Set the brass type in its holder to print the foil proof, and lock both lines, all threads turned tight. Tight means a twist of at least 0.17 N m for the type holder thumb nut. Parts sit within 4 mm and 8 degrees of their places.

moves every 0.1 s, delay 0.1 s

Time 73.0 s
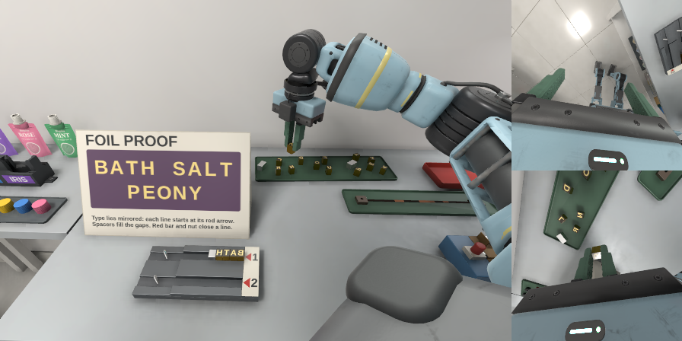C538 R524578370500600501580501440016e591544335 L422539242500600500577500564110e386511178 E460538

R495488448499455500500
R489492451499455500500
R484497454499455500500
R478502457499456500500
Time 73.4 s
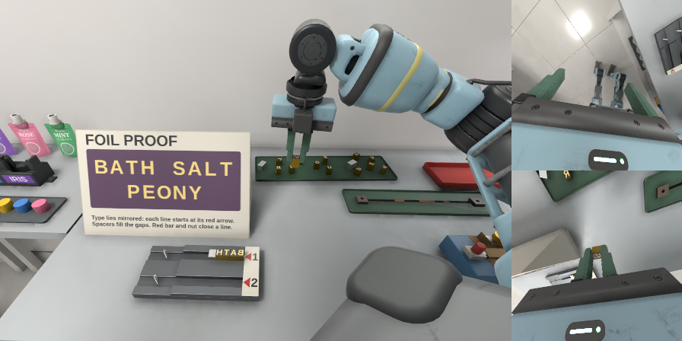C538 R520574348500600501600500503016e593543334 L422539242500600500577500564110e387511178 E460538

R472507460500456500500e481499508
R466512462500456500500
R460516465500456500500
R455522468500456500500
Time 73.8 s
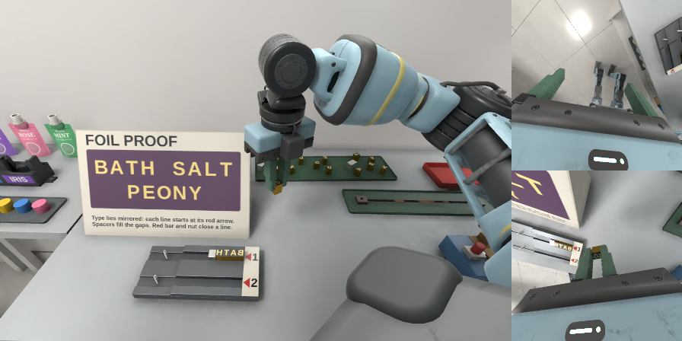C538 R508578334500600500582500558016e585543337 L422539242500600500577500564110e386511178 E460538

R450528470500456500500e449511510
R446534473500457501500e444513506
R445536478500461501500e445516502
R451534483500467501500e451516498
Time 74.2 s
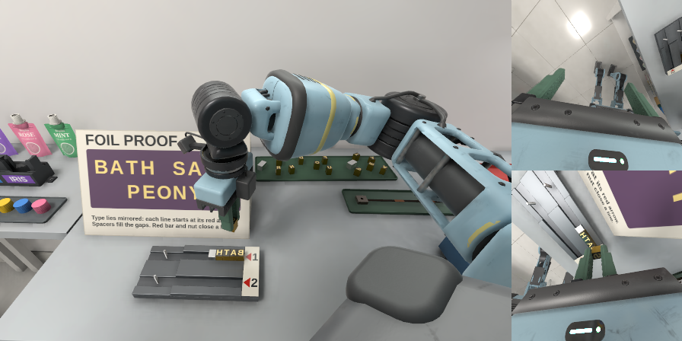C538 R486591321500600500529500596016e563548341 L422539242500600500577500564110e387511178 E460538

R468524490500479501500
R483513496500490501500
R494505500500496500500
hold
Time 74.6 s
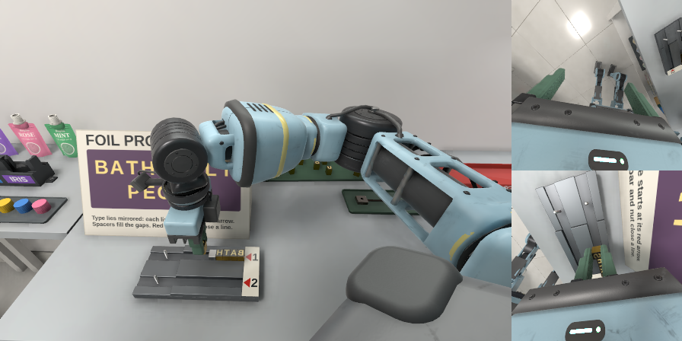C538 R474600317500600499501501600016e548553340 L422540242500600500577500564110e387511178 E460538

hold
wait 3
R501499500
hold
hold
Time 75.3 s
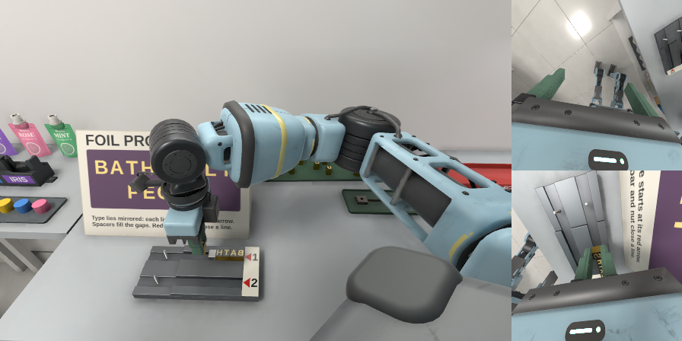C538 R474600317500600500501500600016e547553340 L422540242500600500577500564110e387511178 E460538

R501504500
R501509500
R501511500
R501509500
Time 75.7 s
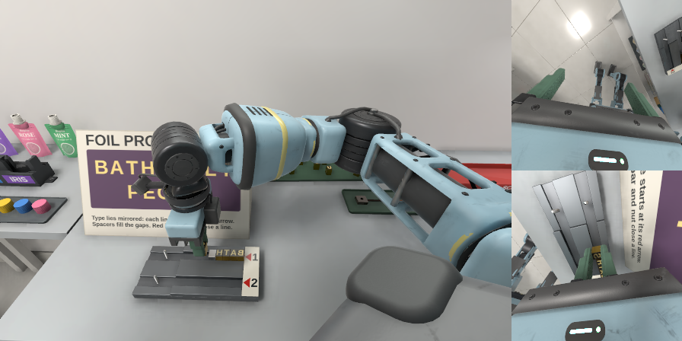C538 R474602317500600500501500600016e548554340 L422540242500600500577500564110e387511178 E460538

R501507500
R501506501
R501506501
R502506500
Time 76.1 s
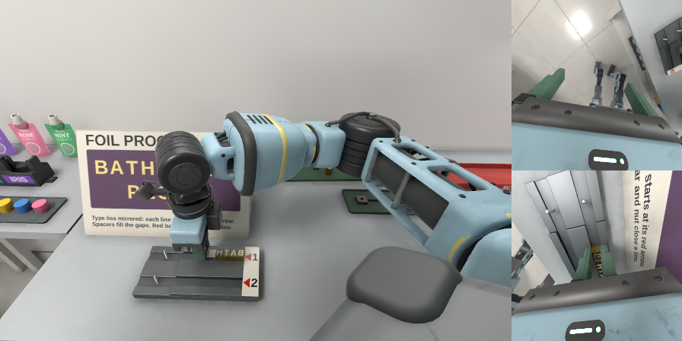C538 R475606317500600499501501600016e549557340 L422540242500600500577500564110e387511178 E460538

hold
hold
hold
R500500500501500500510
hold
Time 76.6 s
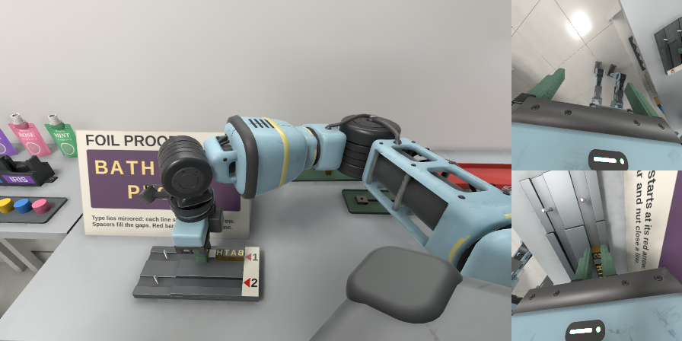C538 R475607317500600500501500600016e549557340 L422540242500600500577500564110e387511178 E460538

R500500500500500500500
hold
hold
hold
R500495500
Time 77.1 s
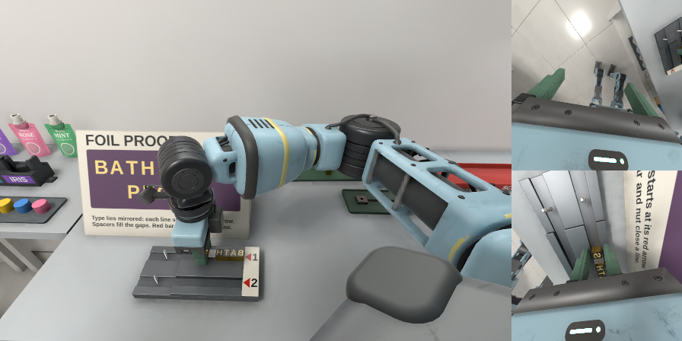C538 R475607317500600500501500600026e549557340 L422540242500600500577500564110e387511178 E460538

R501490500500501500500
R506484499500504500500
R514480500500509500500
R528482505500521500500
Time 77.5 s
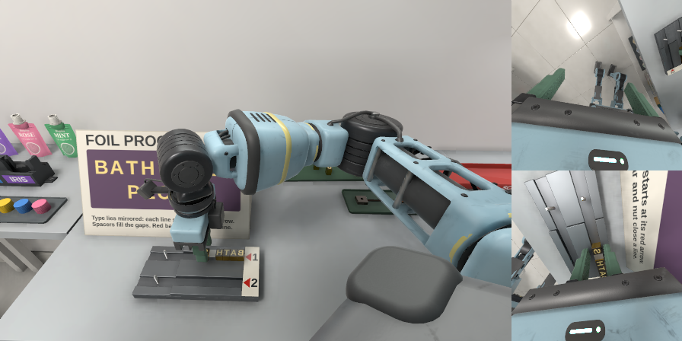C538 R477602317500600500506500600026e552554341 L422540242500600500577500564110e387511178 E460538

R542487512500533500500e545491502
R550493519499541500500e555492498
R553498523499544500500
R553501526499546499500
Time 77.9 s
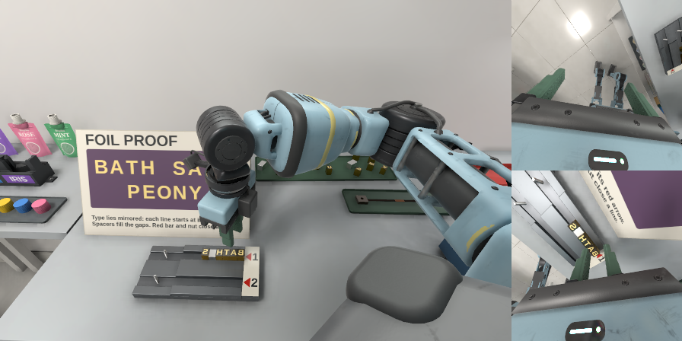C538 R495597323499600500554500584026e574552340 L422540242500600500577500564110e386511178 E460538

R552501527499546499500
R551500529500546499500
R551500531500546500500
R550500531500546500500
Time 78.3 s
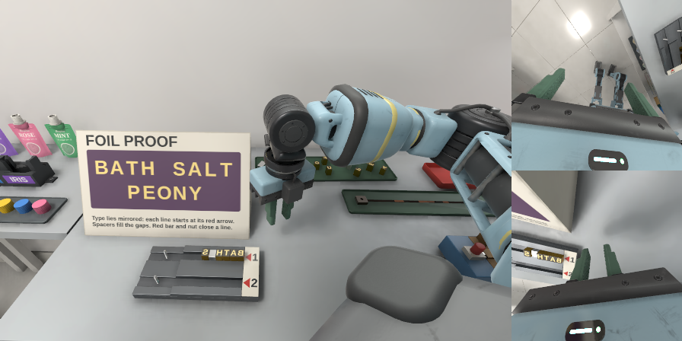C538 R518598335500600500596500529026e598550331 L422540242500600500577500564110e386511178 E460538

R550500532500546499500
R549500533500546499500
R549500533500546500500
R549500533500546500500
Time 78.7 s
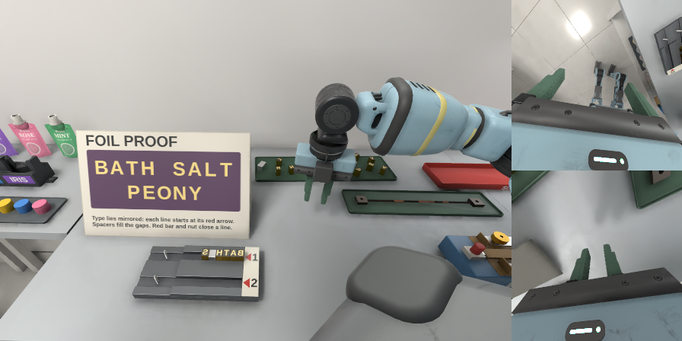C538 R540598349500600500592500461026e614547320 L422540242500600500577500564110e386511178 E460538

R549500534500546500500
R548500534500546500500
R548500534500546500500
R548501534499546499500e508500492
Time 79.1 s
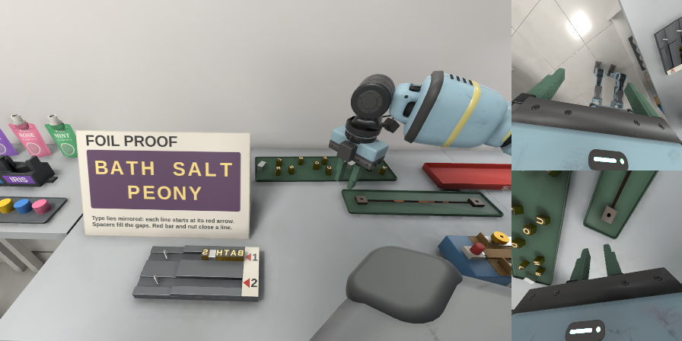C538 R561598364499600500544500410026e621545313 L422540242500600500577500564110e386511178 E460538

R548501534500546499500e505502496
R548505534500546500500e502501499
R548508533500545500500e499501502
R544510531500542499500
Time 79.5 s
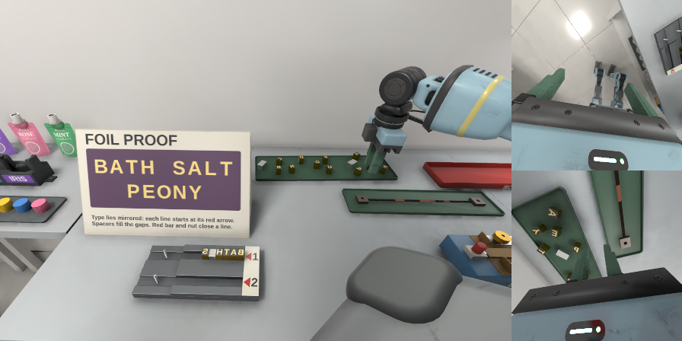C538 R582599379499600499476499403026e621545313 L422539242500600500577500564110e387511178 E460538

R538511527500537499500
R525509518501525500500
R514507509501512500500
R505503503500504499500
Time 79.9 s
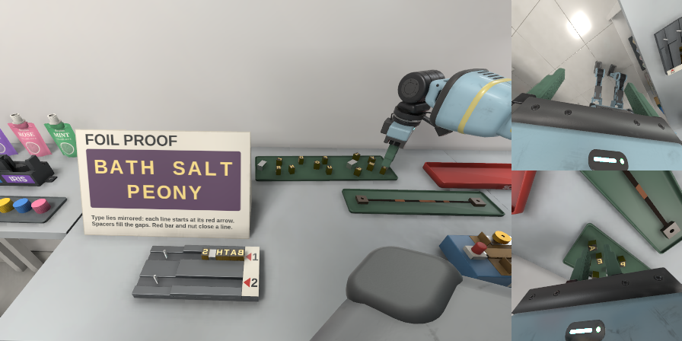C538 R597603389499600500434499425026e619546315 L422539242500600500577500564110e387511178 E460538

R500501501500501499500
hold
hold
hold
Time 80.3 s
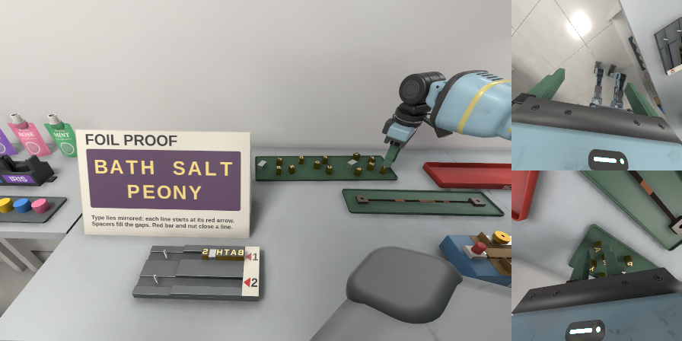C538 R597603389500600500433500426026e619546315 L422539242500600500577500564110e387511178 E460538

hold
R500506499
R501511499
R501513499
R500513500
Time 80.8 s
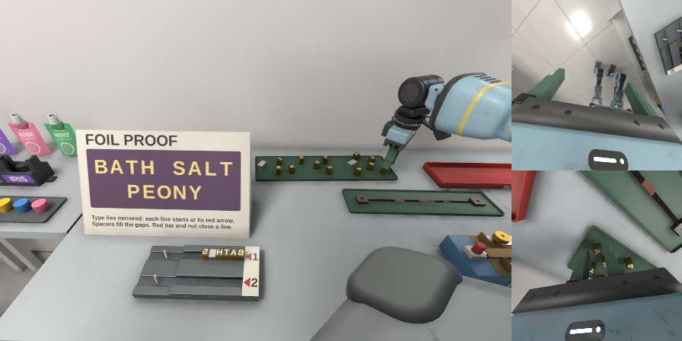C538 R597606389500600500433500426026e619546315 L422539242500600500577500564110e387511178 E460538

R500509500
R500505500
R500502500
hold
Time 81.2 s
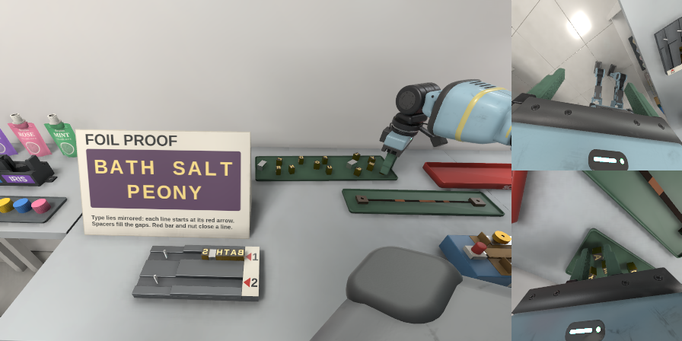C538 R597610389500600500433500426026e619547315 L422539242500600500577500564110e387511178 E460538

R500500500500500500474
hold
hold
hold
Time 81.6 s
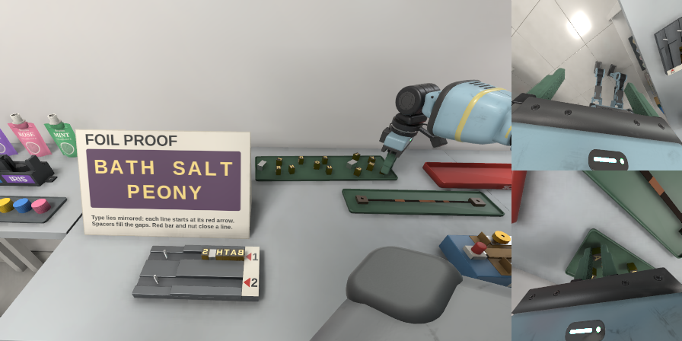C538 R597610389500600500433500426016e619547315 L422539242500600500577500564110e387511178 E460538

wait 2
R500497500
R500492500
R500486500
R498481499500498500500
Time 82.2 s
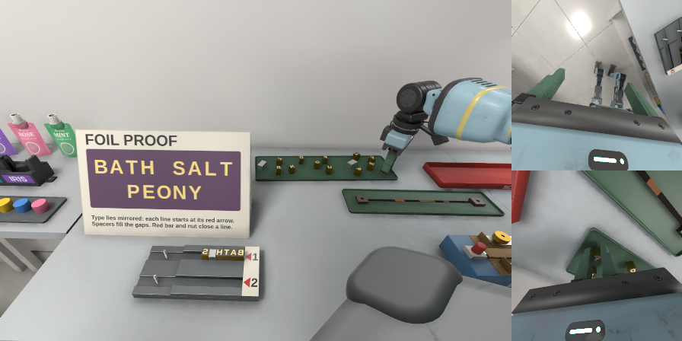C538 R597606389500600500433500426016e619546315 L422539242500600500577500564110e387511178 E460538

R490479494500492500500
R481479489500484500500
R469483480500472500500
R458487473500462500500
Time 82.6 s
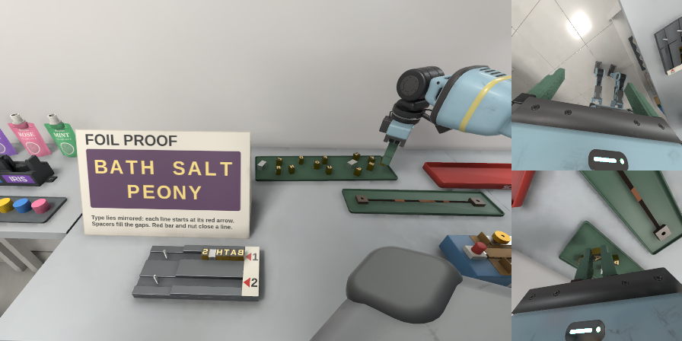C538 R589598384500600500453500412016e621545313 L422539242500600500577500564110e387511178 E460538

R452492469500457500500
R451496467500456500500
R450498466499455501500
R450497467499455501500
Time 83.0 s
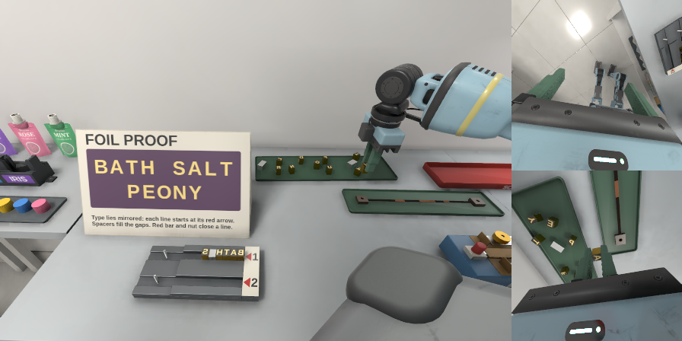C538 R568595370500600501517500402016e621544313 L422539242500600500577500564110e387511178 E460538

R450497467500455500500
R450498467500455500500
R450498467499455500500e482505519
R450497467499455500500e477502520 Le500499499
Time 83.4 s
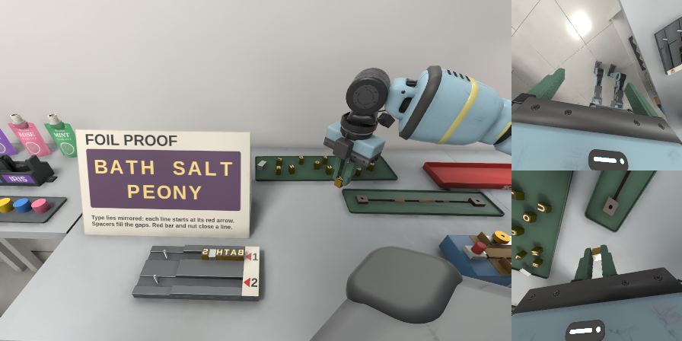C538 R547595355500600500576500435016e615547319 L422540242500600500577500564110e387511178 E460538

R450497468500456501500
R449498468500455501500
R449499468500455500500
R449499469500455500500
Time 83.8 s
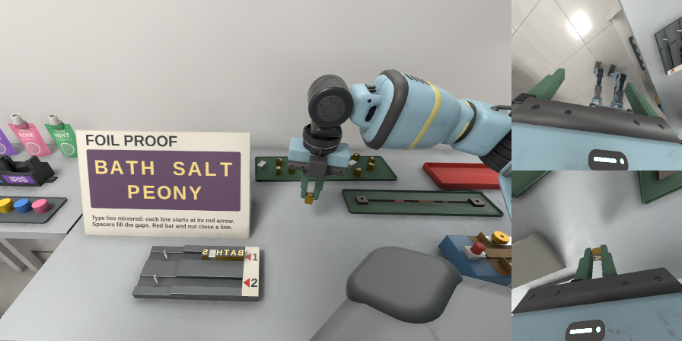C538 R525594341500600500600500497016e601548330 L422540242500600500577500564110e387511178 E460538

R449499470500456500500e453503523
R449500471500456500500e449502520
R448500472500455501500e447503517
R448503473499455501500e444504513
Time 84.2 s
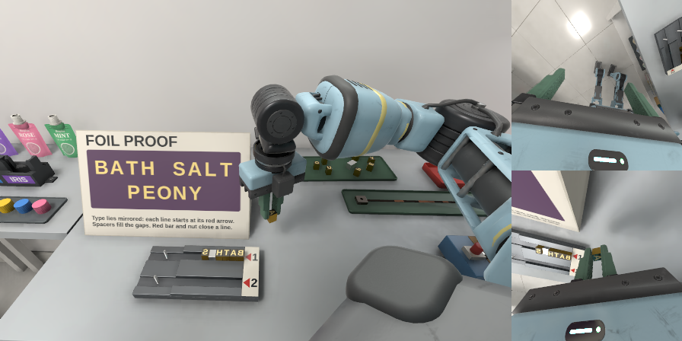C538 R505594330500600500584500554016e585550337 L422540242500600500577500564110e386511178 E460538

R447505474500455500500e441505509
R447506477501456501500e442504504
R449511481500459501500e444506499
R454513486500465500500e451507496
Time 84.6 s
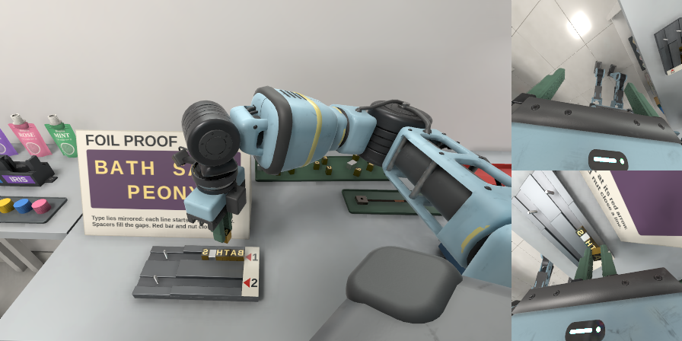C538 R480597318500600500525500597016e553552341 L422540242500600500577500564110e387511178 E460538

R467511494500476501500e468504496
R482508500500487501500
R493504502500495501500
hold
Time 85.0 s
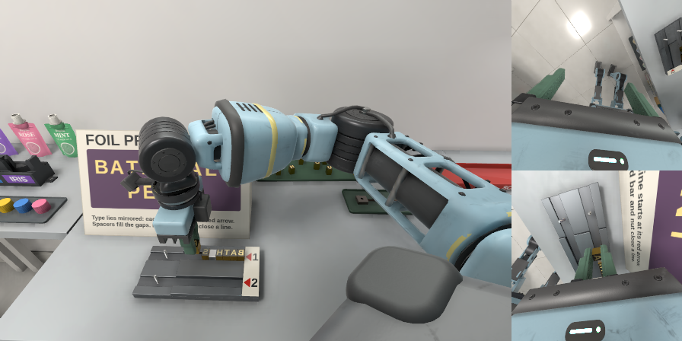C538 R470600317500600500501500600016e544553340 L422539242500600500577500564110e387511178 E460538

hold
hold
R502504500
R503509500
R502511500
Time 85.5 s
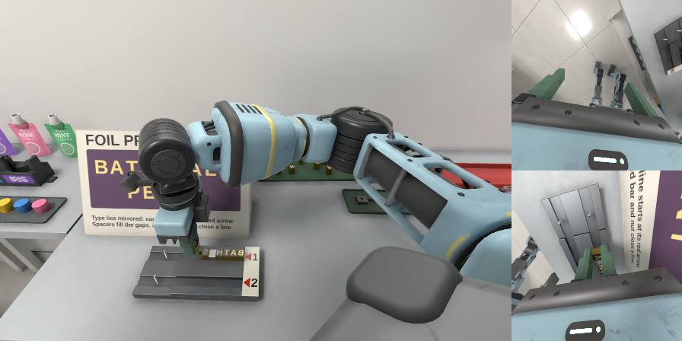C538 R470601317500600500501500600016e544554340 L422539242500600500577500564110e387511178 E460538

R500509500
R500507501
R501506501
R502506501
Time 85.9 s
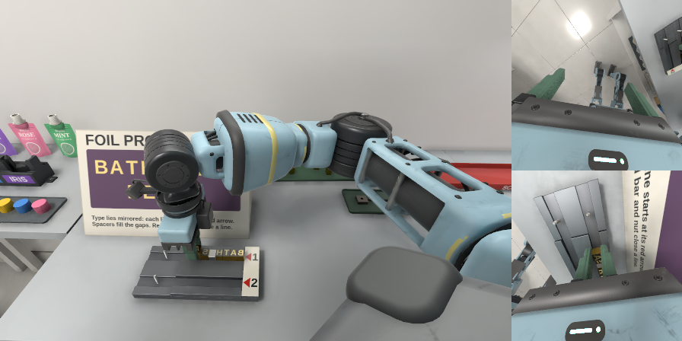C538 R471605317500600500501500600016e545556339 L422539242500600500577500564110e387511178 E460538

R502505500
R502503500
hold
hold
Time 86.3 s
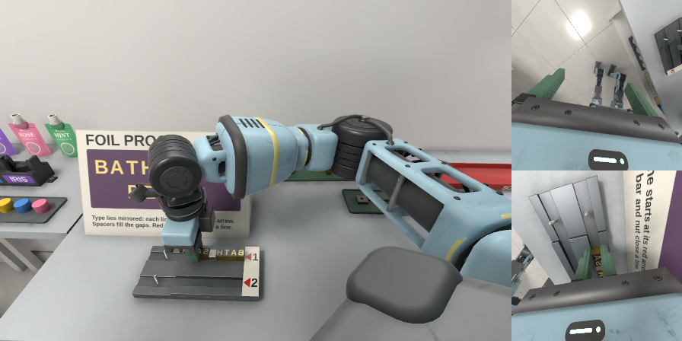C538 R471607317499600500501500600016e546557339 L422540242500600500577500564110e387511178 E460538

R501501500500500499510
hold
hold
hold
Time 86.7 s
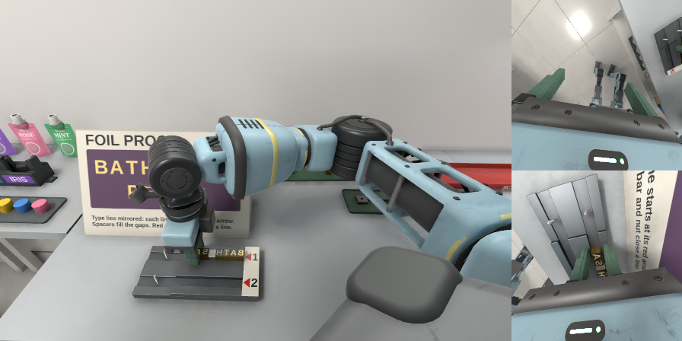C538 R471607317500600500501500600026e545557339 L422539242500600500577500564110e387511178 E460538

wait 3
R500495500
R501489500
R506482500500498500500
R515479502500496500500
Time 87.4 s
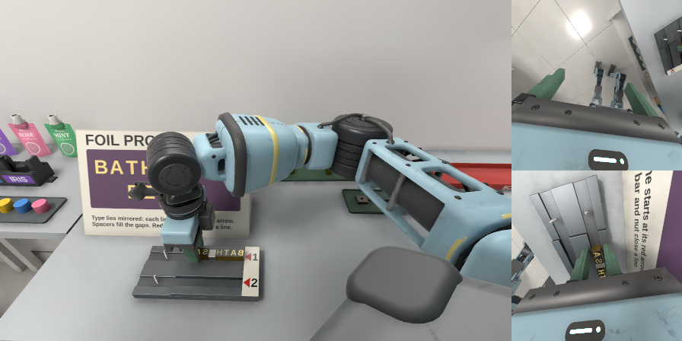C538 R472604317500600500501500600026e546555340 L422539242500600500577500564110e387511178 E460538

R532480506500491501500
R549482511500486500500
R558488515500483500500e561491500
R558493519500481500500e565492495
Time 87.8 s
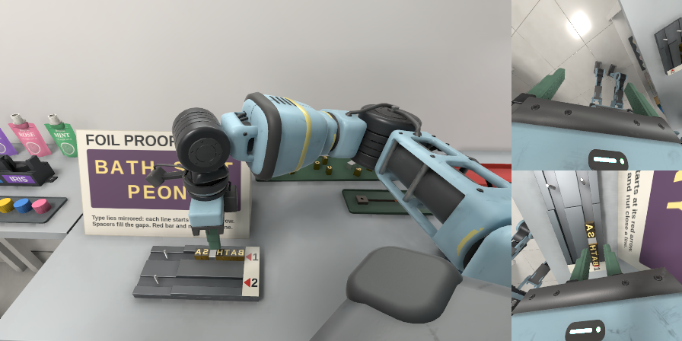C538 R485596320500600500488500599026e559552341 L422540242500600500577500564110e387511178 E460538

R554496523500480500500e560496490
R548496527500480500500e555496486
R542497530500480500500e545496485
R536498533500480500500e535496486
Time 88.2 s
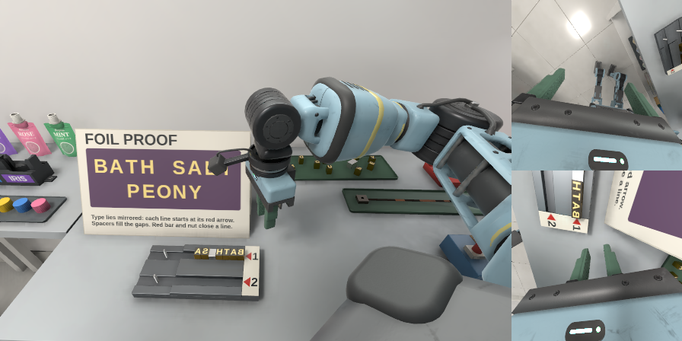C538 R510594331499600500457500590026e590550335 L422539242500600500577500564110e387511178 E460538

R531500537500480499500e528498488
R525500541501481500500
R519502544501481500500
R514502547501480500500
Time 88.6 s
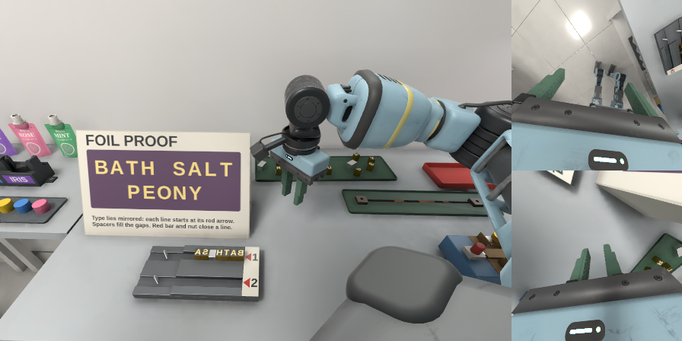C538 R522594346500600500435500576026e598549332 L422540242500600500577500564110e387511178 E460538

R507503551501480500500
R501505554501480500500
R495509557501480500500
R490512559501480500500e463502515
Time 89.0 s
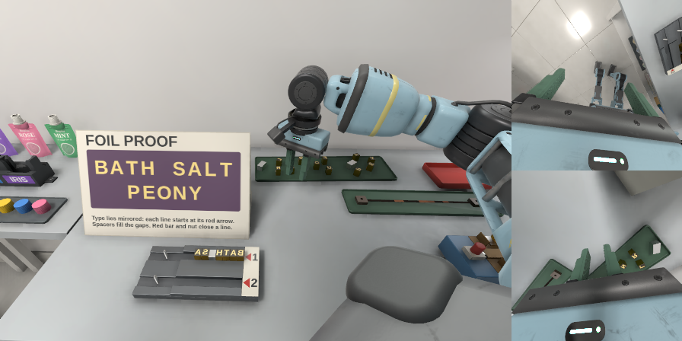C538 R525595367500600499416500554026e594550333 L422540242500600500577500564110e386511178 E460538

R485515556501482500500e458501514
R484515552502484500500
R486512538502489500500
R491508522502494500500
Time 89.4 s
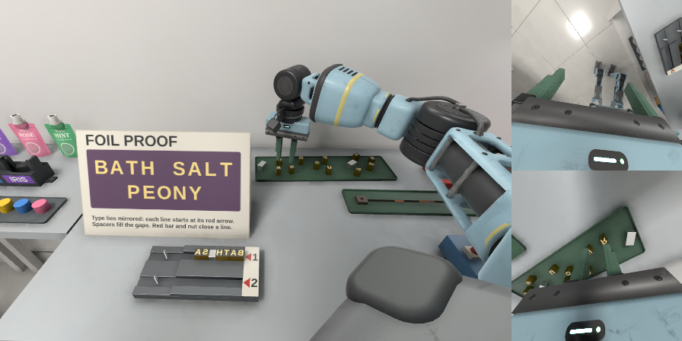C538 R520602394500600499404500527026e573551340 L422540242500600500577500564110e387511178 E460538

R495504509501497500500
hold
hold
R499500500501500500500
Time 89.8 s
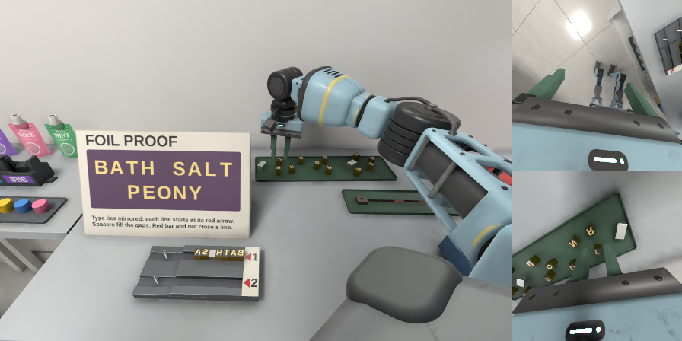C538 R518603397500600499403500523026e570552340 L422540242500600500577500564110e387511178 E460538

hold
R500502501500502500500
R500508502500507500500
R499512502500509500500
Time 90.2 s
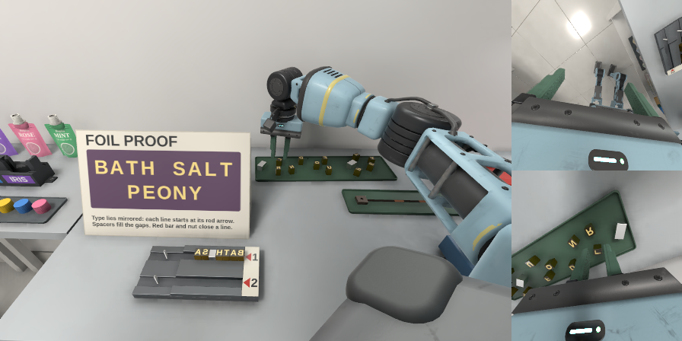C538 R518604398500600500403500526026e570552340 L422540242500600500577500564110e387511178 E460538

R499513501
R500512500
R500508500
R500504500
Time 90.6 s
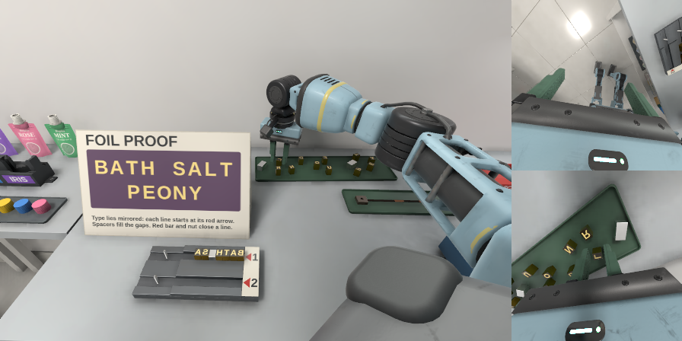C538 R518609398500600500405500532026e569554340 L422540242500600500577500564110e387511178 E460538

hold
hold
R500500500500501500474
hold
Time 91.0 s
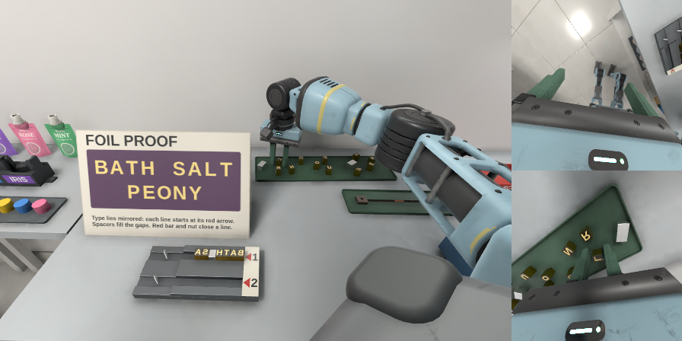C538 R518610398500600500405500532026e569555340 L422540242500600500577500564110e387511178 E460538

R500500500500500500500
hold
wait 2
R500496500
R500492500
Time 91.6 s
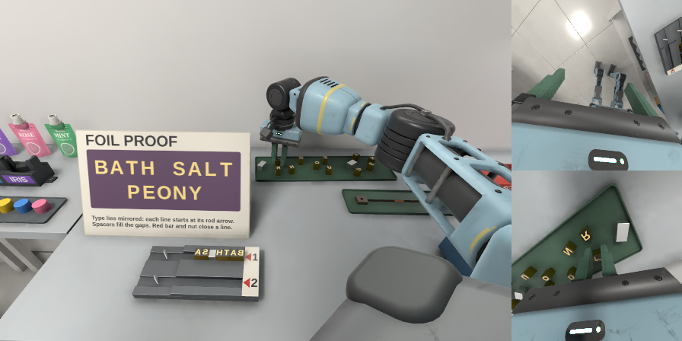C538 R518610398500600500405500533016e569554340 L422540242500600500577500564110e387511178 E460538

R500485500
R500479497
R503471487500503500500
R507465475499506500500
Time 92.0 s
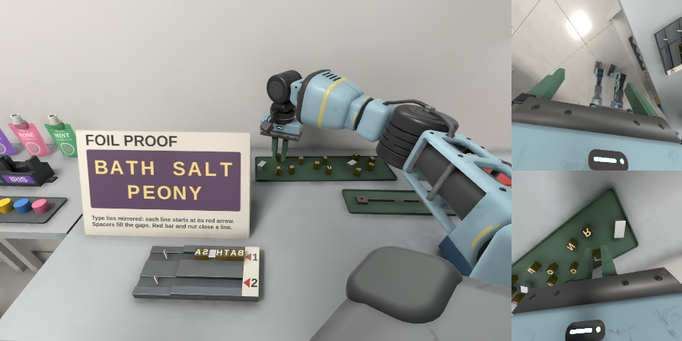C538 R518604398500600500405500533016e570552340 L422540242500600500577500564110e387511178 E460538

R510462461499510500500e536486492
R512462448499514500500
R510465442499516500500
R506470441498517500500
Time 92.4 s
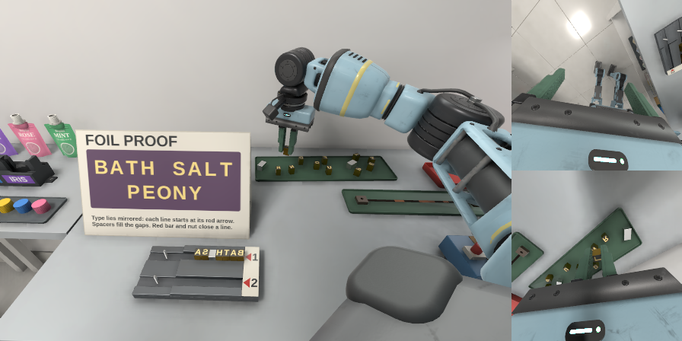C538 R522586379500600501413499549016e588546336 L422540242500600500577500564110e387511178 E460538

R500477442498518500500
R495481445498518500500
R490486449498518500500
R485490452499518499500e496492502
